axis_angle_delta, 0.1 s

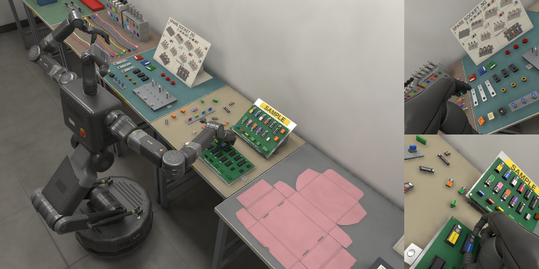R 462 -498 23, 0 0 -100, 100 -6 0, 19, tips 18 22 107, 18 69 108, 6 45 63, -10 43 56, -22 42 51. L 359 431 237, 0 0 -100, -100 0 0, 96, tips 15 12 123, 21 -106 124, 4 -106 125, -13 -107 122, -28 -104 102. Base. Camera -560 -1250 1346, 53 47 -70, 70 -71 5

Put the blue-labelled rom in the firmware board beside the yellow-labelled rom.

right position: 0.0 0.0 0.0; rotation: -0.74 -0.49 -0.45 0.2; gripper: 0.5; thumb: 0.0 0.3 -0.1; index: 0.0 -0.4 -0.1; middle: 0.0 0.0 0.1; ring: 0.0 -0.1 0.0; little: 0.0 0.0 0.0
left position: 0.0 0.0 0.0
base: 0.0 0.0 0.0
